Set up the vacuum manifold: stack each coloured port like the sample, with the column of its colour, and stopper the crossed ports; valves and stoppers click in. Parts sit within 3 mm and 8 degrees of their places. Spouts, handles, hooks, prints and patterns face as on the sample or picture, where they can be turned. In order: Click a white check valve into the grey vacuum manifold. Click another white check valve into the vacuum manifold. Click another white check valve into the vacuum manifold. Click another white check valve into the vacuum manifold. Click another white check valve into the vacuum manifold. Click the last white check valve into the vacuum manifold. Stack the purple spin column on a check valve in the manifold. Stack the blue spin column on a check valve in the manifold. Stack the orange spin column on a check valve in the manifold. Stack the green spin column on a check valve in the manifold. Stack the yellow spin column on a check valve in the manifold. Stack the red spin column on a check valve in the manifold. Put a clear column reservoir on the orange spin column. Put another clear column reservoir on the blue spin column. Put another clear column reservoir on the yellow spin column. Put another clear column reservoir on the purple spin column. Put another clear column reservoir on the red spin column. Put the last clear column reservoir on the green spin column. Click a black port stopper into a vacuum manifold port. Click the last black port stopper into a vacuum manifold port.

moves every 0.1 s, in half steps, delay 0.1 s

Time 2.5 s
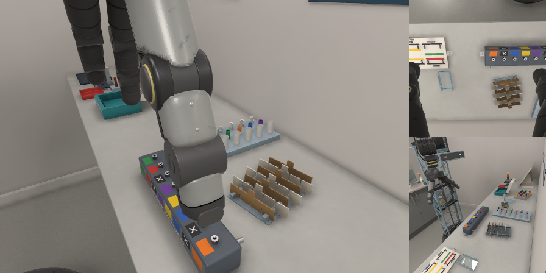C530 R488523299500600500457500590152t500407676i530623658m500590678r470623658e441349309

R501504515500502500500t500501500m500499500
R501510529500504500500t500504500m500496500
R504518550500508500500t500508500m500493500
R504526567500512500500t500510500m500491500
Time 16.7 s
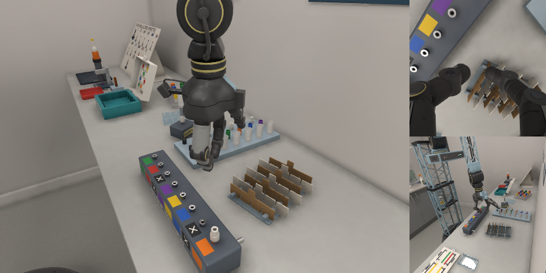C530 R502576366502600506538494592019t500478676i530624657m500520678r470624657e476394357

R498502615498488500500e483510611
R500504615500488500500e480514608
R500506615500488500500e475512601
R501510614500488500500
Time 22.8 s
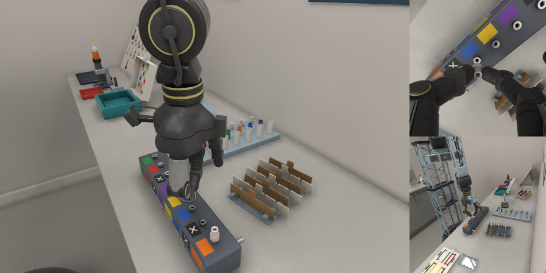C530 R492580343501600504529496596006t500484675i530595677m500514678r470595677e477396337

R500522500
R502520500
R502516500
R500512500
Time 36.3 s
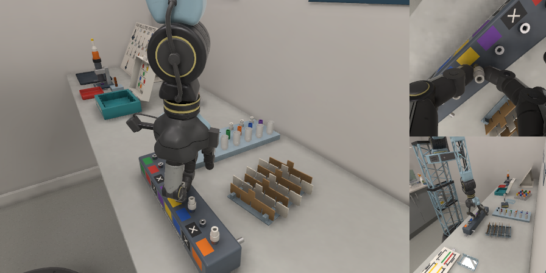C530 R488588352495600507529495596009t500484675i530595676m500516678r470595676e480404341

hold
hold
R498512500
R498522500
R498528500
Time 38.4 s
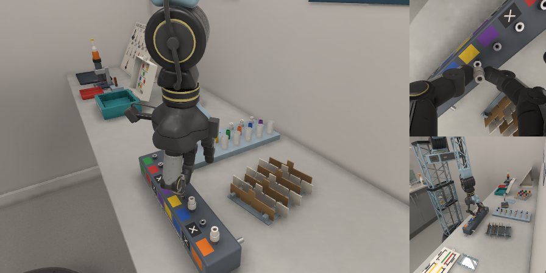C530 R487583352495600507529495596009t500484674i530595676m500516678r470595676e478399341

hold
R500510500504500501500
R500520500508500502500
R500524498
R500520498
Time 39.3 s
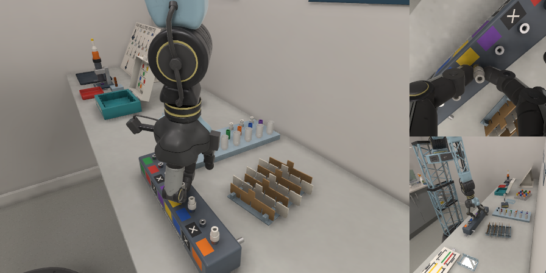C530 R488589352494599510529492595009t500484674i530595676m500516678r470595676e479406335

hold
R498512500
R496524499
R496534501
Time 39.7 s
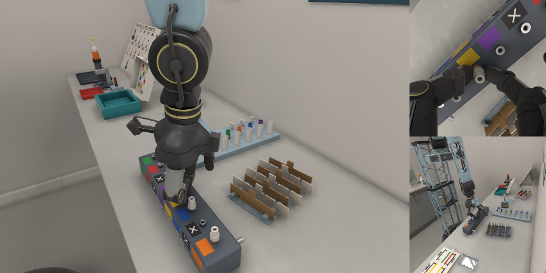C530 R488589352494599510529492595008t500485674i530595676m500516678r470595676e480406335

R496542501
R496544501
R497540503
R499520504
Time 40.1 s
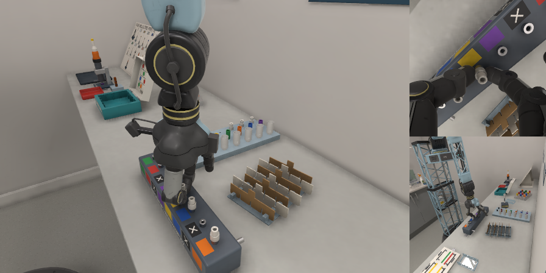C530 R487590351495599510529492595009t500486672i530595676m500518677r470595676e480407336

R501502504
R501498502
hold
hold
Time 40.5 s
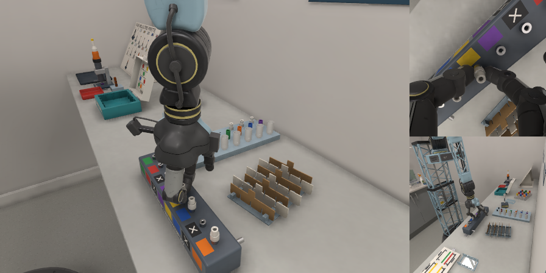C530 R488589352494599510529492595009t500485674i530595676m500517678r470595676e480406335

hold
Rt500514495m500475489
Rt500505498m500491497
Rt500499500m500501500
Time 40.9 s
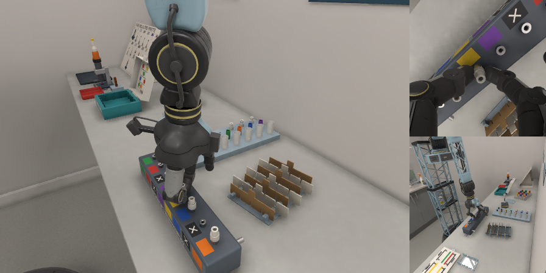C530 R488589352494599510529492595009t500484674i530595676m500517678r470595676e480406335

hold
Rt500499500
Rt500499500m500500499
Rt500498500m500501499
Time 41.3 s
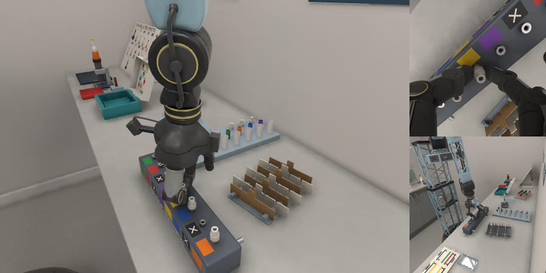C530 R488589352494599510529492595012t500483674i530595676m500519679r470595676e480406335

Rt500497500
hold
R500500502
R500496502499500498500
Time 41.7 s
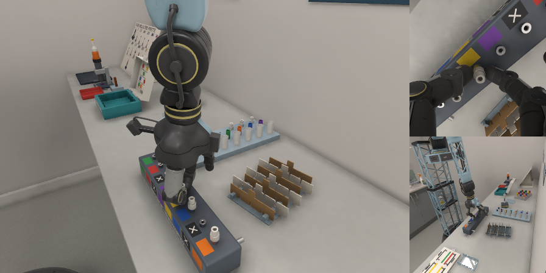C530 R488589352494599510529492595014t500482673i530595676m500520678r470595676e480406335

R498490501495500495500t500498501
R495482503494500492500t500499500
R497480503492500490500t500499501i500510495m500501501r500510495
R498482501492500490500t500499501i500519489m500501500r500517491
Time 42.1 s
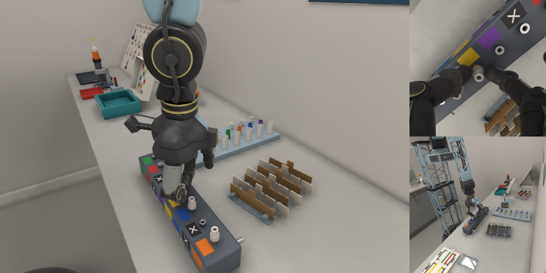C530 R487587352497600508529493595016t500480674i530595676m500520678r470595676e479403339

R500490502t500498501i500520488r500517490
Rt500498501i500518488r500516489
R500500500i500511492r500513490
Ri500508494r500511491
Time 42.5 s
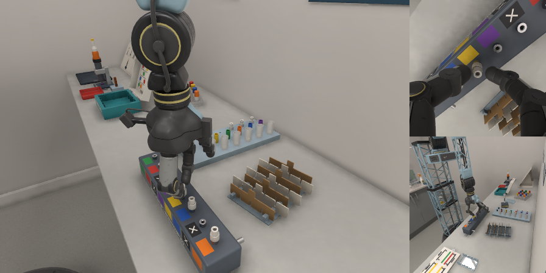C530 R487585352502600504529495596019t500479675i530616664m500521678r470613666e479400344

Rt500500501i500505496m500499500r500507494
R500502500t500503500m500496500
R500504500t500504500
R500504500t500504500m500496500
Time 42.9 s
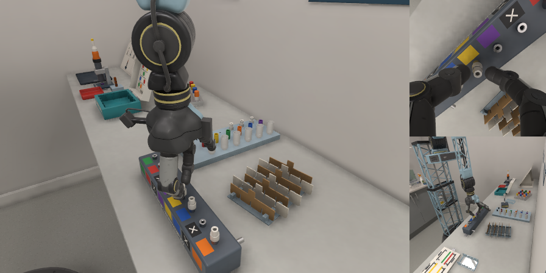C530 R487585352501600504529495596018t500478676i530625657m500520678r470624657e479401344

Rt500504500m500496500
Rt500504500m500496500
R500502500t500503499m500494498
R498508500t500510496i500497503m500483493r500495505
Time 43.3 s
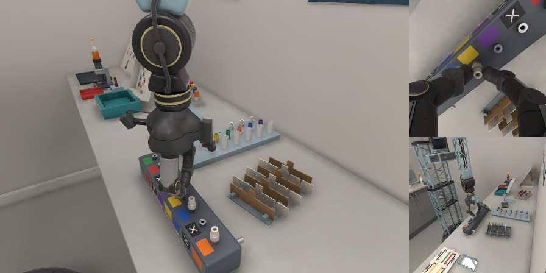C530 R487585352501600504529495596010t500482676i530625657m500516678r470624657e479401344

R498516500t500517492i500493506m500473486r500493506
R498522500t500517492i500491508m500473486r500493506
R496526499t500513494i500492506m500479490r500491507
R496528501t500509497i500493505m500484494
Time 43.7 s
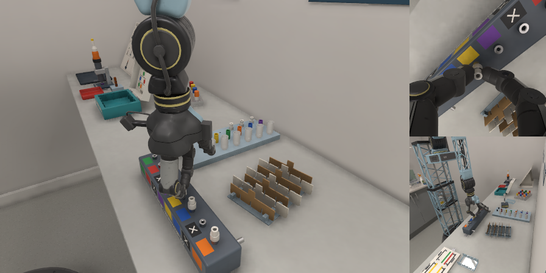C530 R487586352502600504529495596006t500485674i530619662m500514676r470616664e479402344

R498522501t500505499i500498502m500489497
R498506501t500501501i500504497m500494500r500505496
R500490502i500508494r500508494
R500490502t500502500i500508494
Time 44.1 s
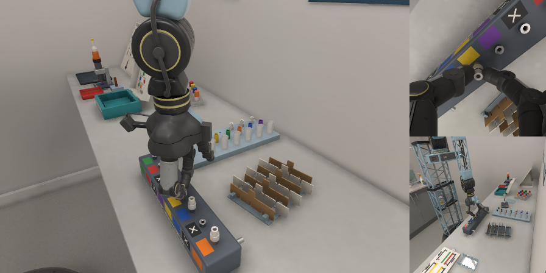C530 R487586352502600504529495596008t500484674i530610669m500515676r470609669e479402344

R500494500t500504499i500507494m500494498r500508494
Rt500506498m500493497
Rt500507498i500503497m500492497
Rt500505498i500503497m500493497r500501499
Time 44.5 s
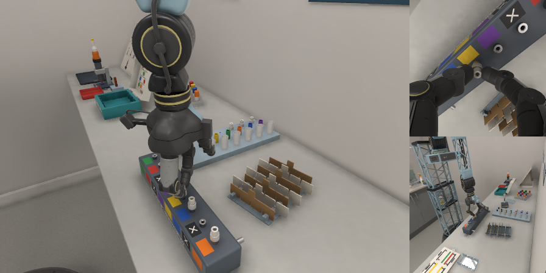C530 R487585352501600504529495596008t500483675i530614666m500514678r470617664e479401344

Rt500501499i500503498m500498499r500499501
R500500500t500499500i500502498m500501500r500498502
Rt500499500
Rt500499500i500501499m500501500
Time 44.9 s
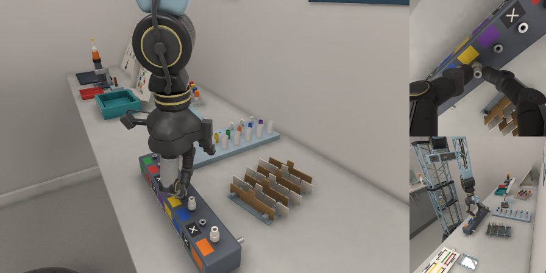C530 R487586352501600504529495596009t500482676i530614666m500515678r470617664e479401344

Rt500498500i500498502m500501500
R500496500t500496500m500503500
R500484500i500498502
R501470504i500506495m500503500r500506495
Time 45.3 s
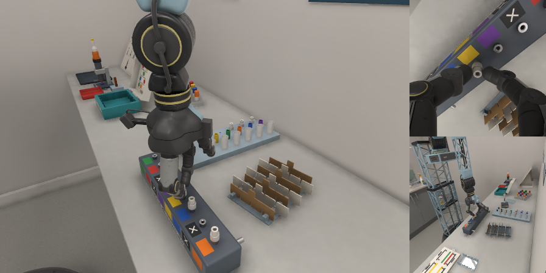C530 R487585352501600504529495596014t500480676i530613667m500517678r470614666e479401344

R506464518i500508494
R513468538i500510492r500505496
R522478561i500509493m500501500r500505496
R531486582r500505496
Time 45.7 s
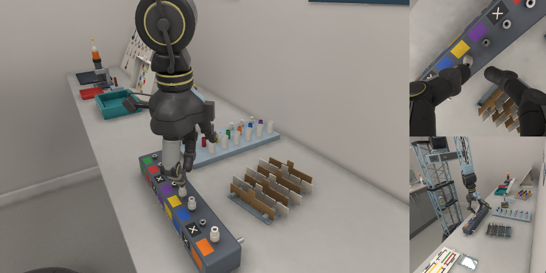C530 R489578357502600504529495596018t500478676i530620661m500519678r470617664e477395348

R538490598i500503497r500505496
R542494605r500505495
R541496609i500503497
R541498609r500504496
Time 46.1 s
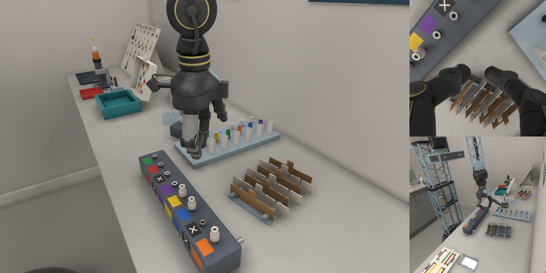C530 R497576378501600504529496596018t500478676i530622660m500520678r470621660e475394365

R543500609
R543502609i500504496
R543504609
R543506609i500504496r500505496e476530589
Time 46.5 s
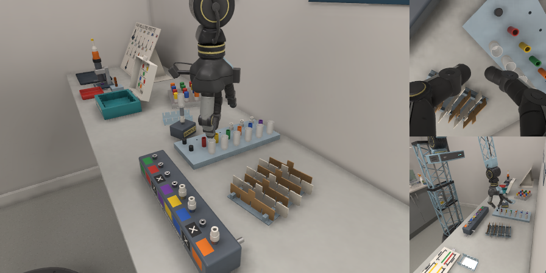C530 R505576401501600504529496596018t500478676i530622660m500520678r470621660e472397384

R542508607i500503497e475534586
R541510609r500503497e477540577
R542514607e479548569
R542518605e480554563
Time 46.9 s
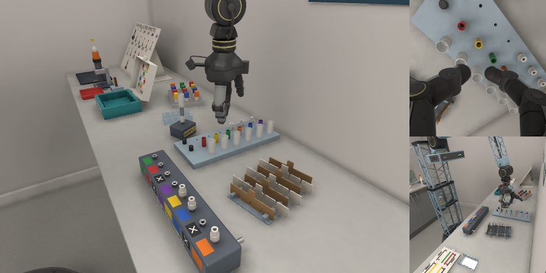C530 R514578423501600504529496596018t500478676i530621660m500520678r470625657e467404401

R537524593i500503497e483556551
R529526575
R519528550
R512524528i500503497
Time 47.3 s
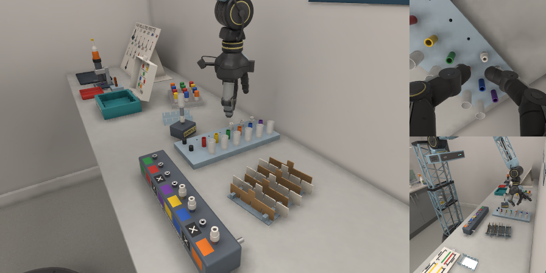C530 R521583442500600504529496596018t500478676i530620661m500520678r470625657e463416413

R504516509500500498500
hold
Ri500503497
hold
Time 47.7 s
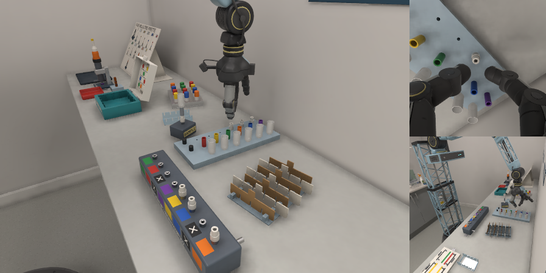C530 R522586444501600504529496596018t500478676i530619662m500520678r470625657e462421415

R500502498i500503497
R500516498i500503497
R499532498
R499544498
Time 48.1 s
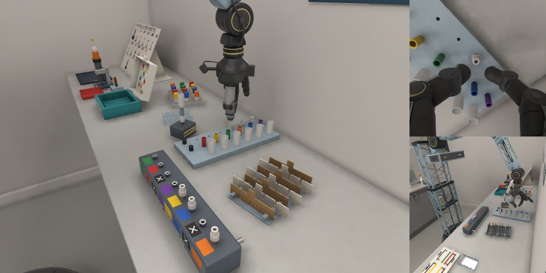C530 R522588444501600504529496596018t500478676i530616664m500520678r470625657e463421415

R500542500
R500534500i500506495
R500522500
R500512500
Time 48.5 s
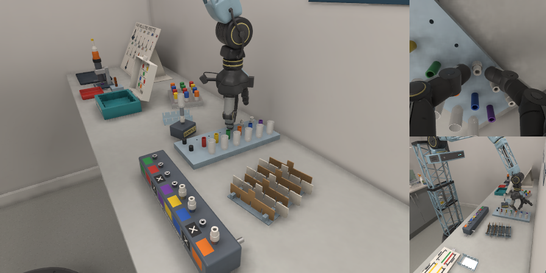C530 R522596444501600504529496596018t500478676i530617664m500520678r470625657e463429415

R500504500i500505496
Ri500505496
Ri500505496
Rt500501500i500504496m500499500
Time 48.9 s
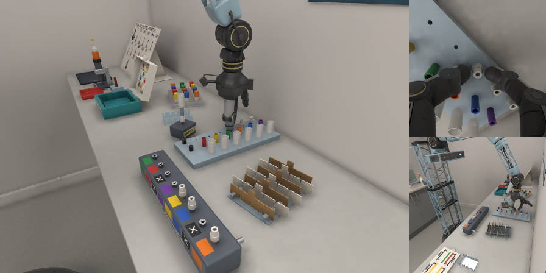C530 R522597443501600504529496596018t500478676i530621660m500520678r470625657e464431415

R500500500t500505500m500495500
R500502500
Rm500495500
Rt500501500m500499500
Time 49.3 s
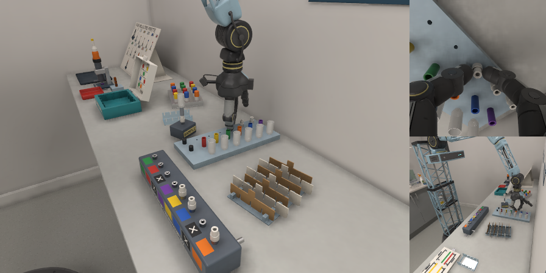C530 R522597444501600504529496596011t500482676i530624657m500516678r470625657e464431415

Rt500504498i500498502m500492497r500497503
R500498500t500509496i500493506m500485493r500493506
R500486500t500513495m500480491r500493506
R500472498t500512495i500492506m500482492r500492506
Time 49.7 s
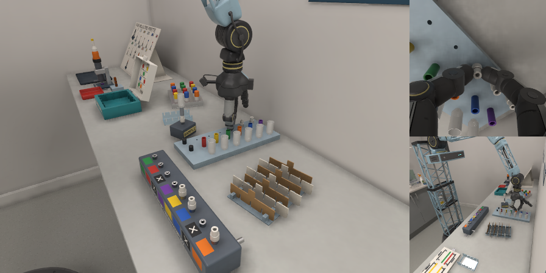C530 R522597444501600504529496596007t500483675i530621660m500513677r470621660e464431415

R496458491i500492506r500492506
R491452479i500492506r500492506
R479448460i500492505r500492505
R468448439i500492505r500492505
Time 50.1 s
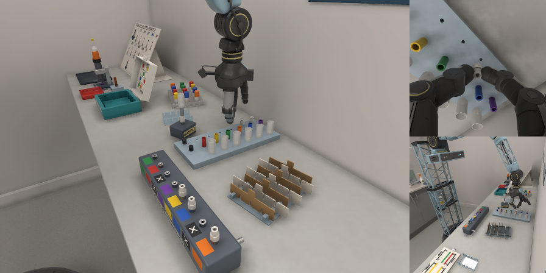C530 R520588441502600504529495596006t500484675i530612667m500513677r470612667e464423413

R460454418i500492505r500492505
R456460405i500492505r500492505
R453470400i500492505r500492504
R450476401
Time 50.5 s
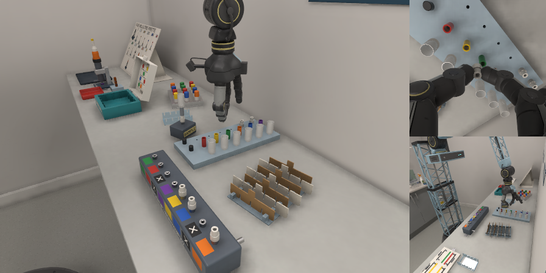C530 R512579423502600504529495596006t500484675i530602673m500513677r470602673e466407404

R449482399
R449484399i500499500r500496501
R449488397
R451492397
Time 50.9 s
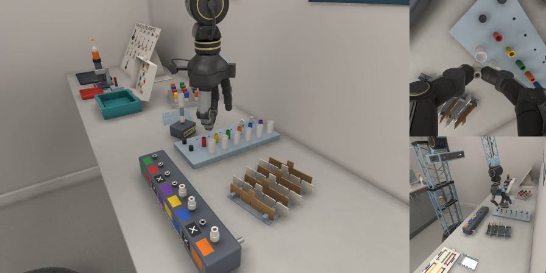C530 R502575403502600504529495596006t500484675i530597676m500513677r470596676e469396390

R451496397i500498500
R449498399
R449502397
R451504399
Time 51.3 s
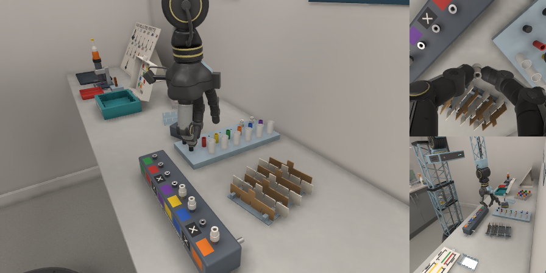C530 R491575381502600504529495596006t500484675i530595676m500513677r470594676e473392373

R456510411500500502500
R462514427
R473520450
R484522471
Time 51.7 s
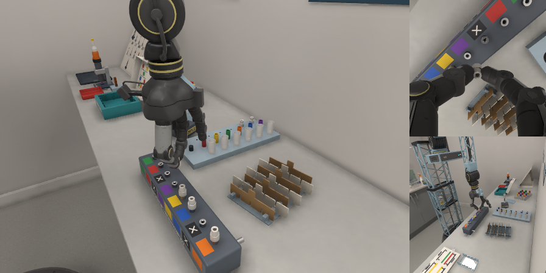C530 R483577364502600504529495596006t500484675i530595676m500513677r470594676e476392357

R493514488
hold
hold
R500500500
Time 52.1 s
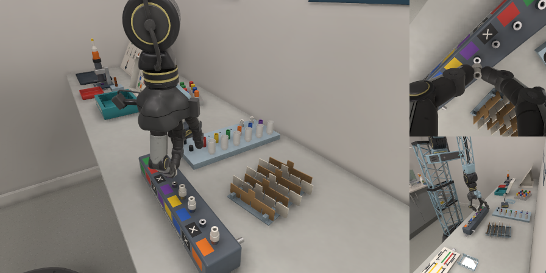C530 R482579361501600504529496596006t500484675i530595676m500513677r470594676e477395354

R502502500
R501510502500500502500
R501518502501500504500
R501522502
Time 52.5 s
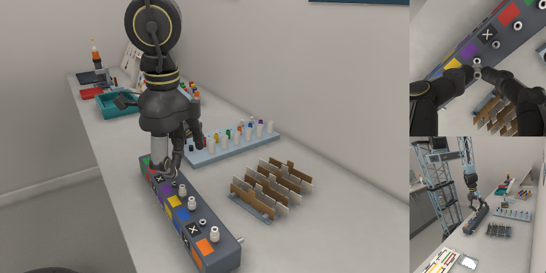C530 R482581362500600504529496596006t500484675i530595676m500513677r470594676e477396354

R502520500
R500518500
R500514500
hold
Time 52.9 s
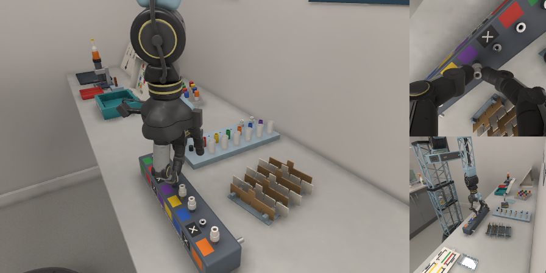C530 R482585362499600504529496596006t500484675i530595676m500513677r470594676e478400353

hold
R500500500
hold
R500502500t500514494m500480491r500501500
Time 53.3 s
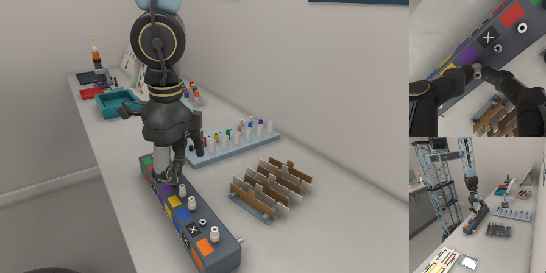C530 R482586362499600504529496596006t500484675i530595676m500513677r470594676e479401353

R498508500t500518491m500474487
R498516500t500519491m500473486
R498522501i500499501
R496528501m500472486
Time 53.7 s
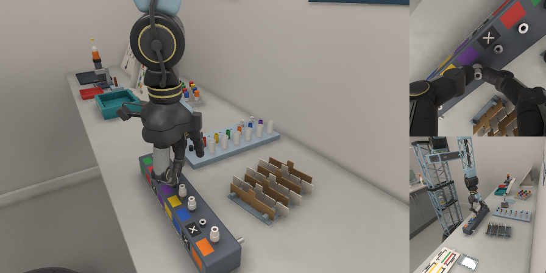C530 R482586362500600505529496596005t500485674i530595676m500513676r470595676e479402353

R498528501
R498522501t500515494m500474489
R500508502t500512496i500502499m500480492r500501499
R500494502t500508498i500505497m500485495r500505498
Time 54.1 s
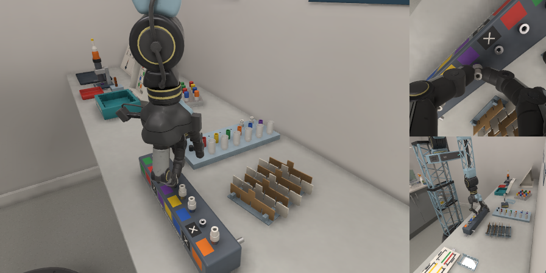C530 R482587362500600505529496596005t500485674i530594676m500513676r470595676e479402353

R500492502t500508498i500508496m500487496r500508496
R500494500t500509497i500509496m500486495r500508496
Rt500511496i500507497m500485494r500506497
Rt500512495m500483493
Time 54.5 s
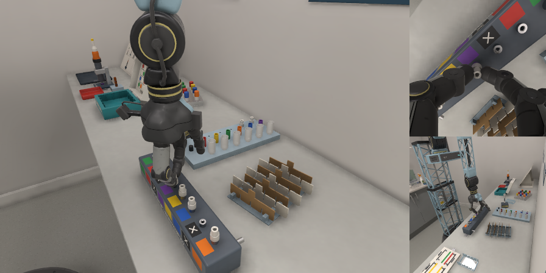C530 R482586362499600504529496596006t500483675i530604672m500513677r470603672e479401353

Rt500509496i500500499m500487494r500501500
Rt500503499i500499500m500495498r500498501
R500498500t500499500i500499501m500501500
hold
Rt500499500m500501500
Rt500499500
R500498500t500497500m500503500
R500484500t500497499
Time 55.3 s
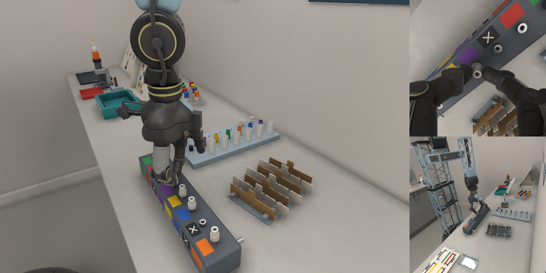C530 R482585362499600505529496596011t500481676i530604672m500515678r470603672e479401353

R501470502t500498500i500502498m500503500r500503498
R515466514i500511492m500502500r500512493
R530472528500496500500t500499500i500513491m500502500r500515490
R549484545500486500500t500499500i500515489r500515490
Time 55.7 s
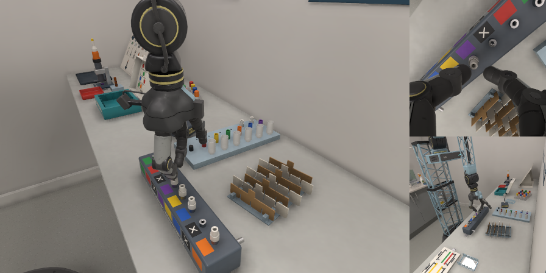C530 R484580363500600505529496596016t500479676i530610668m500518678r470610668e477396354

R561492560500474500500i500511492r500510492
R563496569500466500500i500508494m500501500r500507494
R561498571500462500500e496512559
R557500570500460500500e497516553
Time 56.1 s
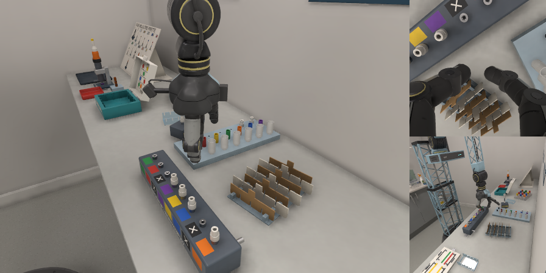C530 R496578376499600504509496599018t500478676i530624658m500520678r470623659e476395363

R551502568500460498500i500501499
R546502565500460498500r500501499
R542502564500460498500i500502498
R542502564500460500500
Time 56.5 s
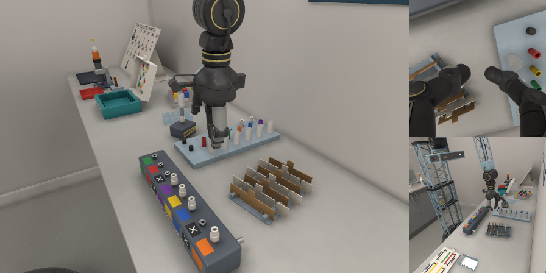C530 R506578390498600504480496598018t500478676i530623659m500520678r470624657e476399372

R540502563500462500500
R538504563502462499500
R536504562502460499500i500503497
R534504564500460498500
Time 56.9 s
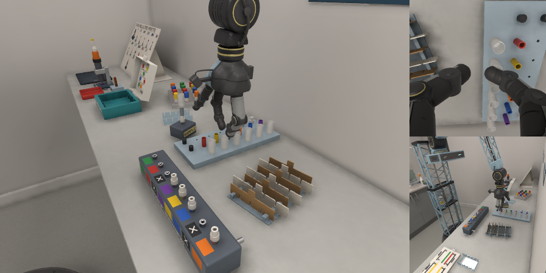C530 R514579403497600504453495588018t500478676i530623659m500520678r470625657e476403377

R533504566500460498500
R532502570500460498500
R532504570500460500500
R531506574502462500500
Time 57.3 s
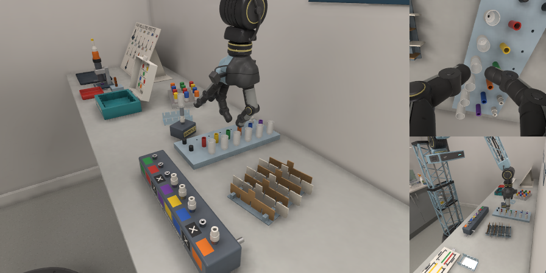C530 R521580417496600502430496571019t500478676i530622659m500520678r470625657e476409381

R532506578502462500500e497542530
R531506584500460498500e495546538
R529508592500460498500e492552539
R524514588500466498500
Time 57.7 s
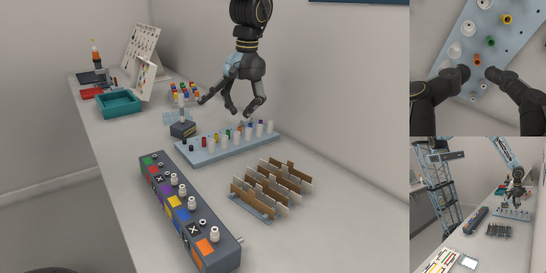C530 R528581434496600502412495548019t500478676i530622659m500520678r470625657e476419387

R518518577502474499500
R511520556502486499500
R506518532
R503512513
